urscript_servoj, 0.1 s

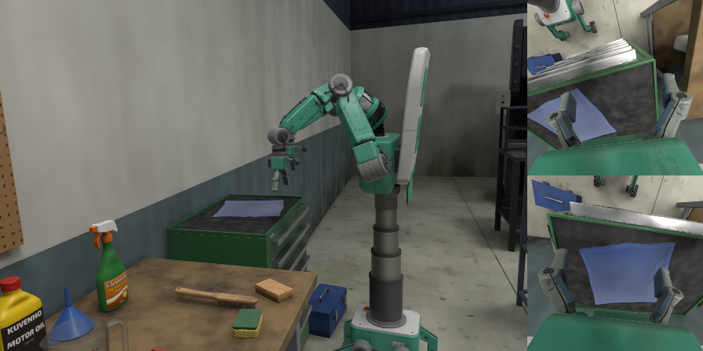R joints 138 -8 49 80 -28 -67 56, 472 46 238, 0 0 -100, 0 100 0, 116. L joints 159 -15 -33 121 30 -53 -47, 380 408 237, 0 0 -100, 0 100 0, 116. Torso joints 362. Base. Camera -231 1984 594, 39 -90 -17, -92 -39 -5
servoj([2.4077, -0.1483, 0.8517, 1.4012, -0.4905, -1.1658, 0.9709]) # right
rq_move(0) # right
servoj([2.7834, -0.2683, -0.5719, 2.1087, 0.5239, -0.9250, -0.8204]) # left
rq_move(0) # left
set_torso([0.362])
set_base([0.000, 0.000, 0.0000])

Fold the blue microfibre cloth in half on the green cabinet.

servoj([2.3997, -0.1506, 0.8492, 1.3900, -0.4911, -1.1705, 0.9660]) # right
servoj([2.7759, -0.2666, -0.5710, 2.1001, 0.5238, -0.9285, -0.8165]) # left
set_base([0.007, -0.002, 0.0223])
